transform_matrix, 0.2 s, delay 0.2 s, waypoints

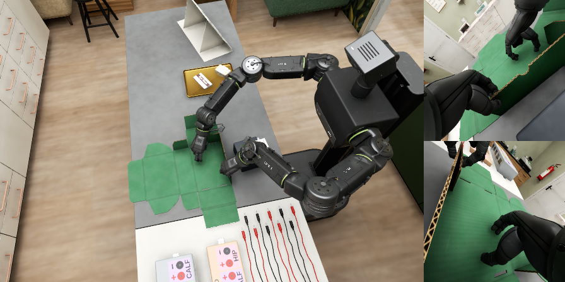R 653 -52 14, 1 0 -100, 57 82 1, 48, tips 12 7 104, 19 69 105, 5 67 104, -8 34 54, -18 33 49. L 558 80 66, 0 0 -100, -100 2 0, 4, tips 11 -32 103, 19 -50 104, 5 -48 103, -8 -35 48, -18 -35 43. Base. Camera 679 547 1156, -6 -50 -86, -98 20 -4
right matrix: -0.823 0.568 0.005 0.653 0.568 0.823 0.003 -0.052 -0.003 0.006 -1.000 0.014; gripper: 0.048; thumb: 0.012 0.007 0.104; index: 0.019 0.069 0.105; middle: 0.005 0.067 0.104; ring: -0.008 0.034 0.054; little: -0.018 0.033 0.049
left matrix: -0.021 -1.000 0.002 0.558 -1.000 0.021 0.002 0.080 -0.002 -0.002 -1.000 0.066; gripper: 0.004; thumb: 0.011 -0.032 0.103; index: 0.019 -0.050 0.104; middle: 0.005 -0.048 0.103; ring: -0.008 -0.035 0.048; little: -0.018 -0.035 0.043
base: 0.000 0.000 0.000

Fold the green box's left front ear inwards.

right matrix: -0.827 0.563 0.002 0.652 0.563 0.827 -0.001 -0.054 -0.002 0.000 -1.000 -0.001; gripper: 0.047; thumb: 0.013 0.010 0.105; index: 0.020 0.070 0.105; middle: 0.005 0.069 0.105
left matrix: -0.024 -1.000 0.000 0.560 -1.000 0.024 0.001 0.076 -0.001 0.000 -1.000 0.065; gripper: 0.000; thumb: 0.015 -0.042 0.100; index: 0.019 -0.046 0.103; middle: 0.005 -0.045 0.101; ring: -0.009 -0.036 0.047
base: 0.001 0.001 0.000
